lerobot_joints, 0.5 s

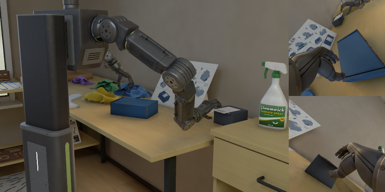R joints 7 63 -59 86 -76 -69 151, 476 -458 81, 85 -25 -47, 44 -18 88, 50, tips 12 8 104, 18 71 105, 3 71 105, -11 71 102, -23 73 91. L joints 105 29 -141 100 108 -9 -11, 505 81 130, -1 1 -100, -45 89 1, 40, tips 13 -13 105, 17 -66 106, 3 -66 105, -11 -67 102, -23 -68 92. Torso joints 796. Base. Camera -927 -1033 478, 81 55 -21, 56 -83 0
{"right_j1.pos": 6.5, "right_j2.pos": 63.4, "right_j3.pos": -58.9, "right_j4.pos": 85.9, "right_j5.pos": -75.9, "right_j6.pos": -69.4, "right_j7.pos": 150.8, "right_grip.pos": 62, "right_thumb_x.pos": 12.4, "right_thumb_y.pos": 8.4, "right_thumb_z.pos": 104.3, "right_index_x.pos": 17.9, "right_index_y.pos": 70.8, "right_index_z.pos": 105.3, "right_middle_x.pos": 3.2, "right_middle_y.pos": 70.6, "right_middle_z.pos": 105.2, "right_ring_x.pos": -10.6, "right_ring_y.pos": 71.5, "right_ring_z.pos": 102.4, "right_little_x.pos": -22.9, "right_little_y.pos": 72.5, "right_little_z.pos": 91.5, "left_j1.pos": 104.6, "left_j2.pos": 29.1, "left_j3.pos": -140.8, "left_j4.pos": 99.5, "left_j5.pos": 107.6, "left_j6.pos": -9.2, "left_j7.pos": -10.8, "left_grip.pos": 50, "left_thumb_x.pos": 13.0, "left_thumb_y.pos": -12.9, "left_thumb_z.pos": 104.5, "left_index_x.pos": 17.5, "left_index_y.pos": -65.7, "left_index_z.pos": 105.6, "left_middle_x.pos": 3.4, "left_middle_y.pos": -65.6, "left_middle_z.pos": 105.4, "left_ring_x.pos": -10.8, "left_ring_y.pos": -66.7, "left_ring_z.pos": 101.9, "left_little_x.pos": -23.0, "left_little_y.pos": -67.8, "left_little_z.pos": 92.0, "t1.pos": 796.0, "forward.pos": 0.0, "left.pos": 0.0, "turn_left.pos": 0.0}

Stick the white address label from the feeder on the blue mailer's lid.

{"right_j1.pos": 11.6, "right_j2.pos": 59.8, "right_j3.pos": -58.0, "right_j4.pos": 77.9, "right_j5.pos": -77.0, "right_j6.pos": -63.5, "right_j7.pos": 153.1, "right_grip.pos": 45, "right_thumb_x.pos": 12.5, "right_thumb_y.pos": 15.4, "right_thumb_z.pos": 104.4, "right_index_x.pos": 17.9, "right_index_y.pos": 62.3, "right_index_z.pos": 105.3, "right_middle_x.pos": 3.3, "right_middle_y.pos": 62.7, "right_middle_z.pos": 105.2, "right_ring_x.pos": -10.5, "right_ring_y.pos": 63.5, "right_ring_z.pos": 102.4, "right_little_x.pos": -22.8, "right_little_y.pos": 63.4, "right_little_z.pos": 91.6, "left_j1.pos": 104.6, "left_j2.pos": 29.1, "left_j3.pos": -140.8, "left_j4.pos": 99.5, "left_j5.pos": 107.6, "left_j6.pos": -9.1, "left_j7.pos": -10.8, "left_grip.pos": 49, "left_thumb_x.pos": 12.9, "left_thumb_y.pos": -12.9, "left_thumb_z.pos": 104.5, "left_index_x.pos": 17.3, "left_index_y.pos": -65.7, "left_index_z.pos": 105.8, "left_middle_x.pos": 3.4, "left_middle_y.pos": -64.8, "left_middle_z.pos": 105.7, "left_ring_x.pos": -11.0, "left_ring_y.pos": -66.7, "left_ring_z.pos": 102.3, "left_little_x.pos": -23.0, "left_little_y.pos": -68.0, "left_little_z.pos": 91.9, "t1.pos": 796.0, "forward.pos": -0.1, "left.pos": 0.0, "turn_left.pos": 0.0}
